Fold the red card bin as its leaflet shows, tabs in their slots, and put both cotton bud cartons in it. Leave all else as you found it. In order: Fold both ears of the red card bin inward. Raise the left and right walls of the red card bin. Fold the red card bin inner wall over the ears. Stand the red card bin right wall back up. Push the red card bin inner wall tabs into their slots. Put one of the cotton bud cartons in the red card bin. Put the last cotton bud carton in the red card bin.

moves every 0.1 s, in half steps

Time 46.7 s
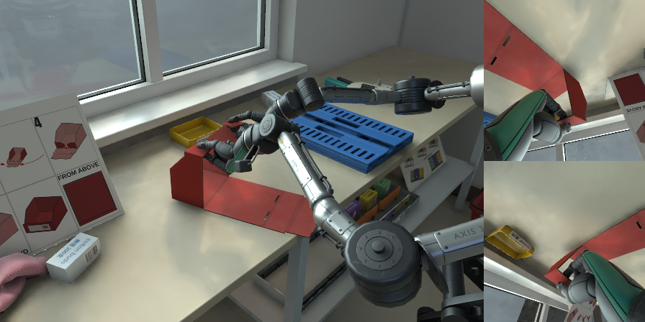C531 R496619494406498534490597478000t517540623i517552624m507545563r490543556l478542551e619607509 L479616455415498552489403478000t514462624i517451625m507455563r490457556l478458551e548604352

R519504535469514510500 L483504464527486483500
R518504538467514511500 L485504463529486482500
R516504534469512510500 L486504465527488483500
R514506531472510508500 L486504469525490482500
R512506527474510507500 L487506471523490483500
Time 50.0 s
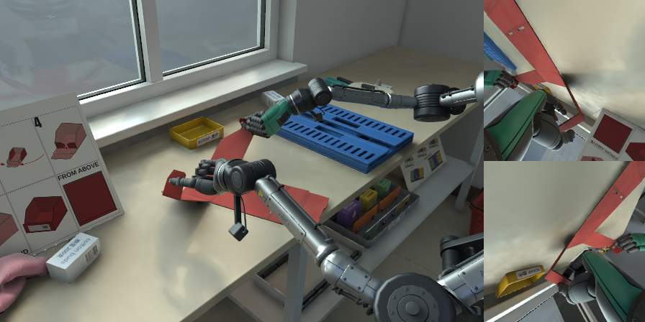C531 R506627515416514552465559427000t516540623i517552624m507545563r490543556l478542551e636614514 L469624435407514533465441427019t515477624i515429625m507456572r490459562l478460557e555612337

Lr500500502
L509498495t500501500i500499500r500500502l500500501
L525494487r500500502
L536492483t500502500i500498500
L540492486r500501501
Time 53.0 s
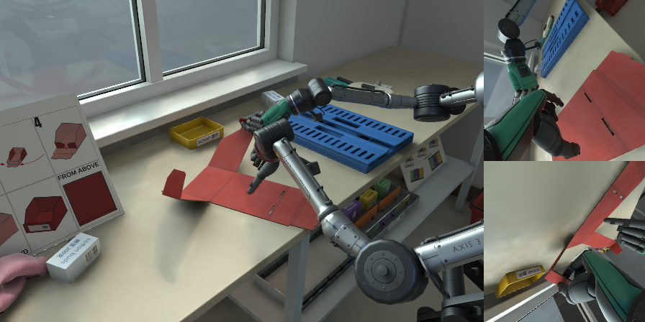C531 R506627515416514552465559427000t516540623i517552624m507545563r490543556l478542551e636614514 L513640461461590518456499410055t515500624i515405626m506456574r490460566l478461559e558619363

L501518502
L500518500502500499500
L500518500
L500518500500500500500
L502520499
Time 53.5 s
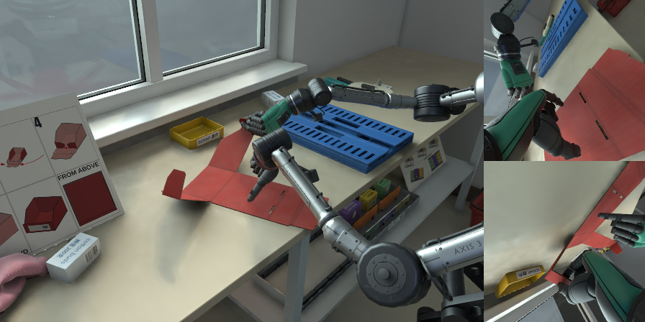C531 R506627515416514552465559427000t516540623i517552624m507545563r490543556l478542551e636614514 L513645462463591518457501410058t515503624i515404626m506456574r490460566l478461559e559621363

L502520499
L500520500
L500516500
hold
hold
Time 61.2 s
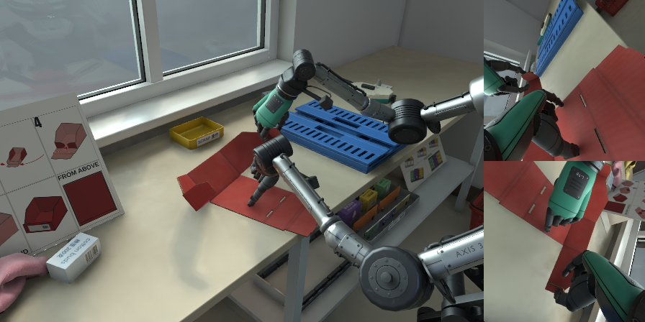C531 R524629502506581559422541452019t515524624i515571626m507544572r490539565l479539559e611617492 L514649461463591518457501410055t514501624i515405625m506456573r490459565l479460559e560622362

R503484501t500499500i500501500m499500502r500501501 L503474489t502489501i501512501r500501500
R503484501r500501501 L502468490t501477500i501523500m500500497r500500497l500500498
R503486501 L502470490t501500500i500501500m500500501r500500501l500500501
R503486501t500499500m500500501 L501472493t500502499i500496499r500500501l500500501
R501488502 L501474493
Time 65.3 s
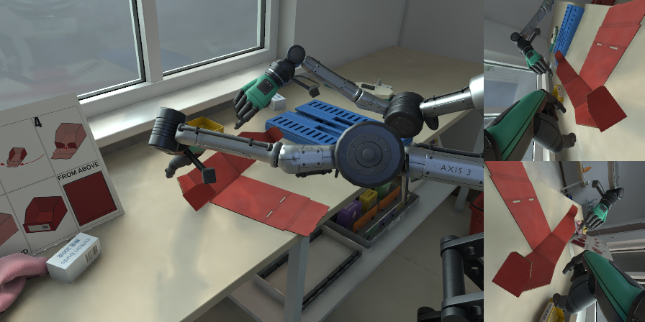C531 R504624508449583524452496412027t515518624i515576625m506543574r490540566l479539559e610614495 L467620445458582538439505421028t515483624i515424625m506456574r490460567l479461560e547577380

hold
hold
R498528501501500502500 L498526501503502505500e497550481
R497556504502500504500 L496548502505502509500e498580467
R495562503 L497556499505500509500e499572473
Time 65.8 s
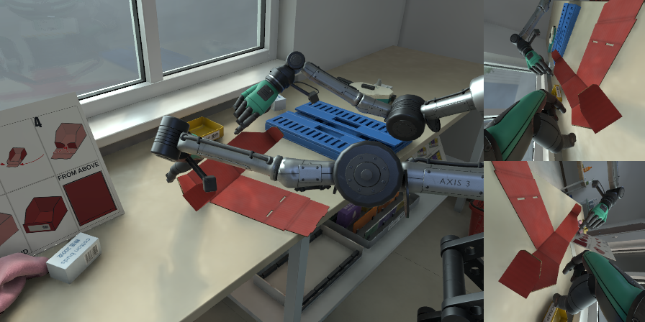C531 R504630508448582524452496412027t515518624i515576625m506543574r490540566l479539559e612616494 L467625445455580539438504422028t515483624i515424625m506456574r490460567l479461560e546585377

R496548500501500502500 L498542501506500506500e504544486
R498532501 L500530500505500504500e503524494
R502522499t500501500i500499500 L503520501t500499500i500501500e504514495
R501504493 L506504503500498500500t500495499i500505499m500500499r500500499l500500499e502518492
R502494483497502499500t500501500i500498500 L514496506501498497500t501490499i501510499m500500497r500500497l501500497
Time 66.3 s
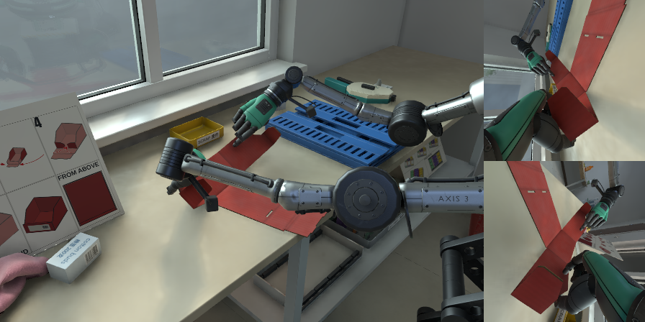C531 R503638508447581524452495412027t515518624i515576625m506543574r490540566l479539559e613619493 L467632446453578541438504422026t515482624i515425625m506456574r490460566l478461560e547593374

R506486477495504498500t501507499i501494499m500500499r500500499 L520488508499498494500t501484497i501515497
R507480471495506498500t501515498i501486498m500500497r500500497l500500498 L524484507498496492500m500500497r500500497l501499497
R506476472494506497500t502524494i502478494 L524482510500494491500t499505501i499494501m500500502r500500502l500500502
R504476473493504495500t502524493i503478493m500500497r500500497l501500497 L521484509499494489500t499509502i499491502r500500502l500500502
R501478477493506495500t502512497i502489497m500500497r500500497 L516484509499494489500t499510502i499492502
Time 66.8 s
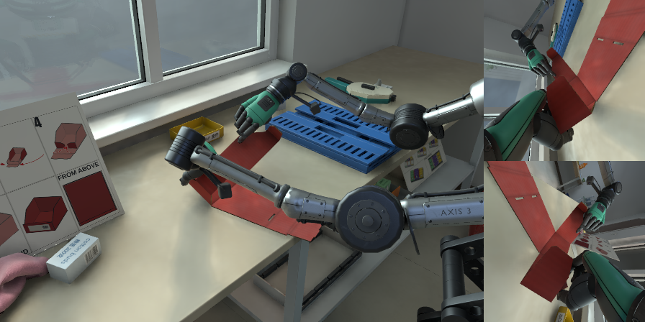C531 R505633501450584522449492415002t515535621i516561622m506543571r490540563l479539557e613620491 L473628448457582539442508419016t515475624i515431625m506457573r490460565l479461559e548599371

R500484475493506495500t501505499i501494499r500500498e501496506 L517486511499494489500t500502501m500500501r500500501l500500501
R498486474493506495500t499498501i499500500m500500501r500500501l500500501e499494507 L518488513499494489500t501495500i500504500r500499500
R497484472494506497500t499498501 L516486514499496489500t501488498i501510498m500500497r500499498l500500498
R494482472494506497500m500500502 L517488516499496489500t502481495i502517495r500500497
R493484470494506497500t500501500i500499500l500500501e492494498 L517488516497494490500t501483495i502515496m500500497r500500497l501500497
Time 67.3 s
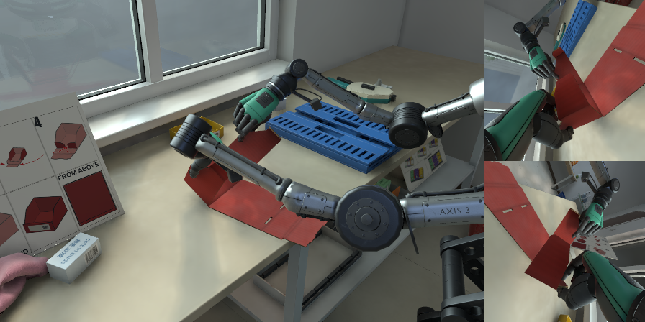C531 R504629495454587519444489418001t515535621i516559622m506543571r490540563l479539557e612619491 L477625451463586536446512416010t515471623i516435624m506457572r490459565l479461558e548599372

R490488469493506495500e493492499 L519492519497494490500t501488496m500500497r500500497l501499497
R489490472491506496500t500494503i499507503m500500503r500500503l500500502e492490502 L518492520499494489500t500493499i500505500m500500497r500500497
R489492474491508496500t500496502e492488502 L514494518498494488500t501490497i501508497m500500497r500500497l500499498
R491494478493508495500t501504500i500500501m500500501r500500501l500500501e494490501 L511496512496492488500t501493498i501506498m500500497r500500497l500500498
R495496487t500498501i499500501m500500501r500500501l500500501e496494500 L506496508498494492500t501495499i501505499m500500497l500500498
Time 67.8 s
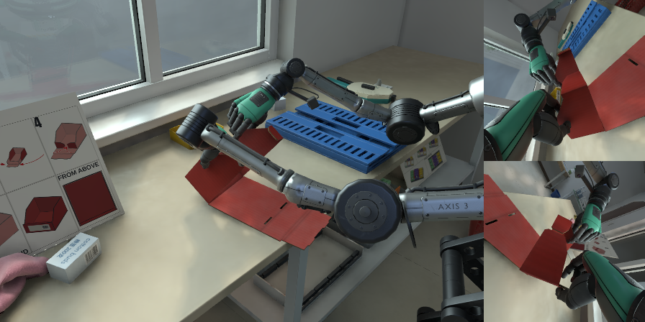C531 R501627487459590516438485423009t515530624i516565625m506543573r490540566l479539559e609616491 L482624456470590531453515413000t516459621i517446622m507457568r490460560l479460554e549598374

R499500494497502499500 Lt501499500i500501500m500500497r500499497l500499498
Lt500501501i499499501m500500497l500499498
Rt500501500i500497500 Lt501499500i500501499m500499499l500499499
Ri501493500 Lt502489496i502510496m500499501r499499500
Lt503479491i504519491m500499501
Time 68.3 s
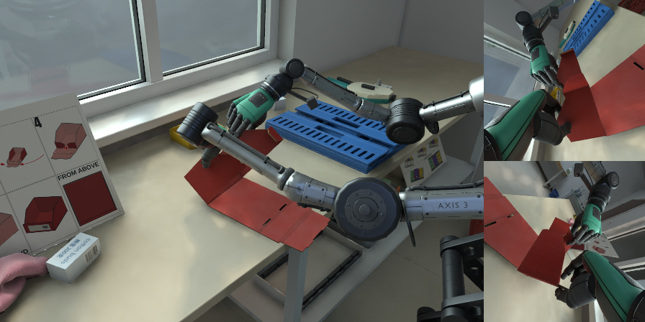C531 R501627486461591515437485424009t515529625i515562626m506543574r490540566l479539560e609616491 L482624456472591531455515412000t516461622i517445623m507456564r490459557l478459552e549597375

Ri501493500 Lt503478490i504519491m500499500
Ri500493500 Lt503478490i504520491m500500499r500499499
Ri501493500 Lt503478490i504520490m500500498
Rt501506499i501495498 Lt503478490i504521490l500500499
Rt501515495i502488494m500500498r500501498l500500498 Lt503477489
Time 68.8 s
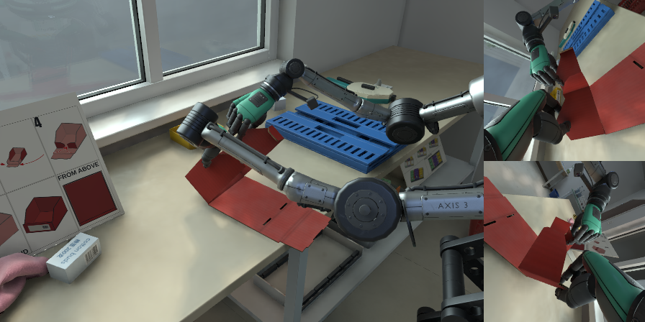C531 R501627486461591515437485424003t515530625i517551625m506543574r490540566l479539560e609616491 L482624456471591530455515412000t515459622i517447623m507455563r490457556l478459551e549597375

Rt503525491i504481490m500500497r500500497l501500497 Li504522489
Rt504529487i505478486m500500497
Rm500500497r500500497l501501497
Ri505478487m500500497r500500497
Rm500500497l500500498
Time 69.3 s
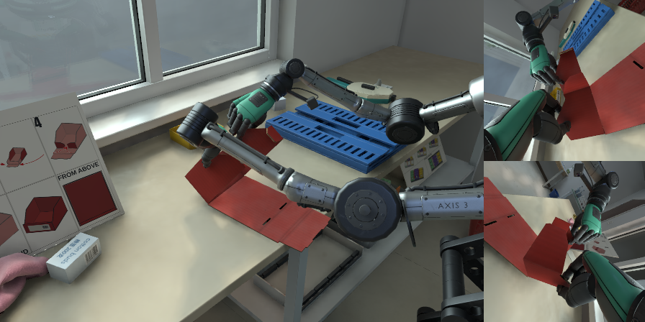C531 R501627486460591515437485424000t515536623i517547623m506543570r491540562l479540556e609616491 L482624456471591530455515412000t515459622i517447623m507455563r490457556l478459551e549597375

Rm500500497r500500497l500500498
Rm500500497l500500498
B499500500
Rt504526489m500500497r499501498l500501498 B490500500
L502498499 B477500500
B468500500
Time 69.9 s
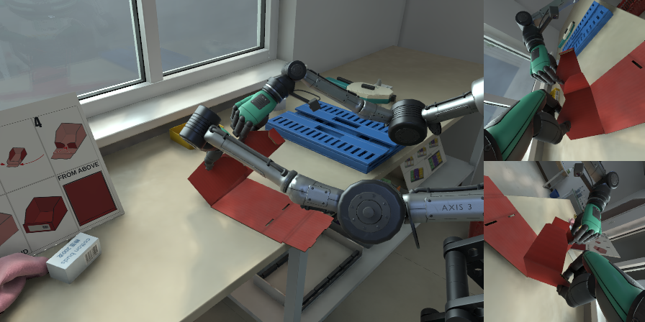C531 R504628485461591514437485424000t515536623i517548623m506543564r490541558l479541552e614617489 L485625455472591530455515412000t515459622i517447623m507455563r490457556l478459551e553597373

Rm500501499r500501498l500501499 B470500500
B481500500
hold
Ri505477487m500501499r500502499
hold
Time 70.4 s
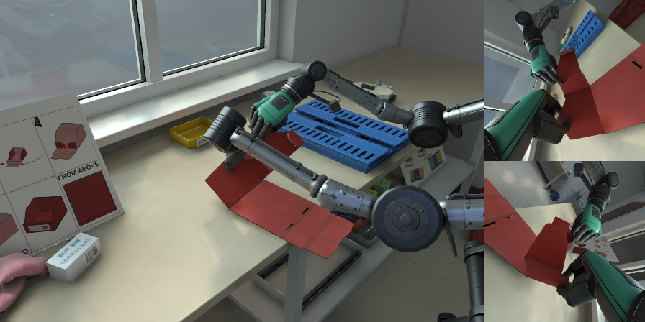C531 R513627481461591515437485424000t515536623i517548623m506545563r490542556l478542551e621617486 L494624451472591530455515412000t515459622i517447623m507455563r490457556l478459551e561598369

hold
hold
Lt504477489
hold
hold
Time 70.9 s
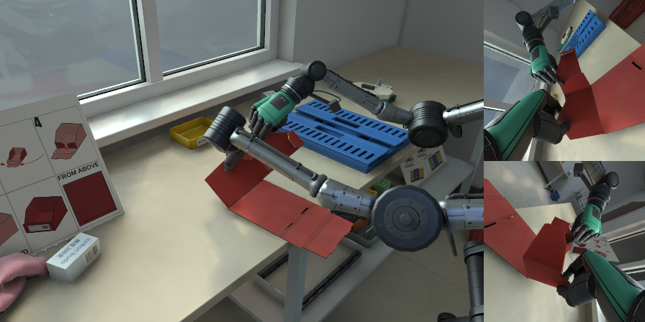C531 R513627481460591515437485424000t515536623i517548623m506545563r490543556l478542551e621617486 L494623451471591531455515412000t515459622i517447623m507455563r490457556l478459551e561597369

hold
R479500495504498491500e475466500 L490498494503496494500
R458504493509494484500e450434495 L480498488507492487500
R450506495511494483500e445426486 L477500487507490487500
R457508496511494487500e453436475 L480502488506490490500
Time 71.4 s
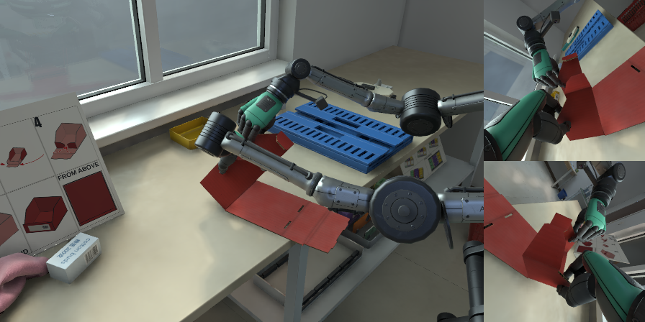C531 R506628480469593518438494422000t515536623i517548623m506545563r490543556l478542551e613606485 L491624449476592532460521411000t516459622i517447623m507455563r490457556l478459551e560594371

R466504495511496492500 L487500489507490492500
R474502493511496494500 L493498490506492494500
R481502494510496497500 L496502488505494497500
R486502494508496498500 L496502488504494500500
R488504495509496500500 L499502489505494502500
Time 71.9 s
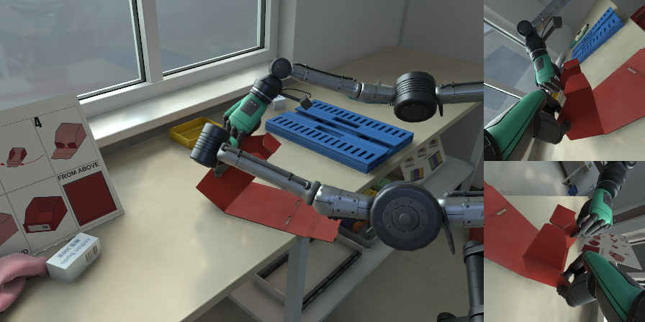C531 R499629479473593525441505419000t515536623i517548623m506545563r490543556l478542551e605594478 L488624447478591536468528409000t516459622i517447623m507455563r490457556l478459551e560596368

R494502497510498502500 L504500491506496503500
R502500495510500506500 L508502489507498505500
R511500494508500511500 L514502488507500510500
R520502491508500516500 L523504488508500514500
R528502489508500519500 L530504489508500519500
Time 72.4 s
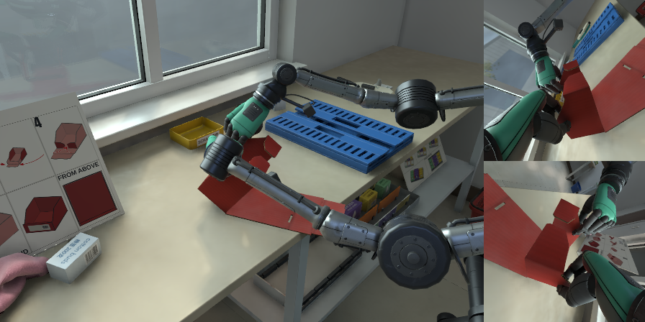C531 R500630478466588533442507419000t515536623i517548623m506545563r490543556l478542551e609602481 L491625444471586541467531411000t516459622i517447623m507455563r490457556l478459551e563608360

R530502489505500518500 L530504489508500519500
R530502489504500516500e543542529 L528506489506500515500
R527504488505500513500e537532528 L526508489505502513500
R526506489506500511500 L526508489506502511500
R524508490 L524510490503500505500
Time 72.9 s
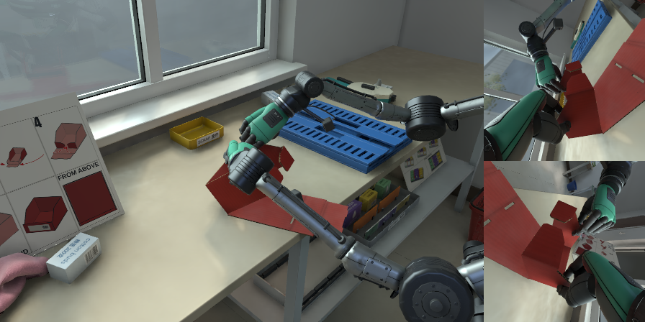C531 R507629475454580537441503420000t515536623i517548623m506545563r490543556l478542551e620614488 L498626441459579546462531413000t515458622i517447623m507455563r490457556l478459551e569619350

R522510491 L522510491500500500500
R520512491497498490500 L520512491495500491500t505477489
R520514491492500481500 L519514492493500483500
R517514493489500474500 L517514493491500478500
R515516494489500472500 L515514494489500474500
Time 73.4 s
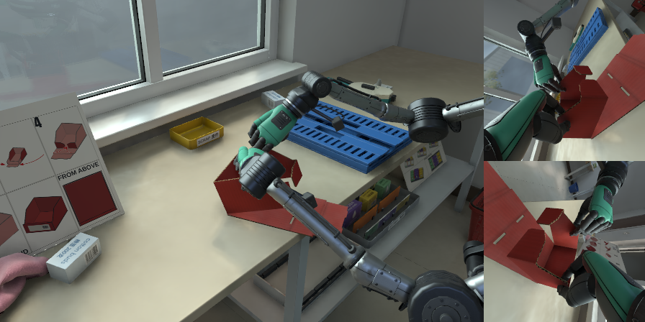C531 R513631472461586534441505419000t514536623i517547623m506545563r490543556l478542551e621614488 L505628438466584543465531411000t515458622i517446623m507455563r490457556l478459551e570621347

R515516494489500470500 L513514495489500470500
R515518494488500468500 L513514495488500468500
R513516495486500465500t507526488e470466491 L513512495487502466500
R512514496486500465500 L512510496488502468500
R508510498491500478500 L508506498491500480500t507478490
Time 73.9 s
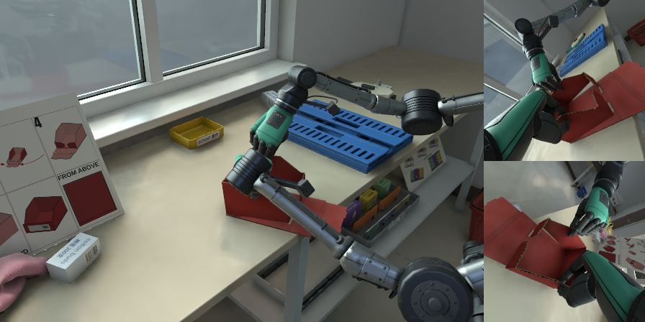C531 R518634470486596523444512418000t513536623i518547623m506545563r490543556l478542551e615607486 L509632436491594532474529408000t514457622i517446624m507455563r490457556l478459551e567617351

hold
R502504499498500496500
hold
hold
R498504496499506498500t508527488 L497498499499504498500
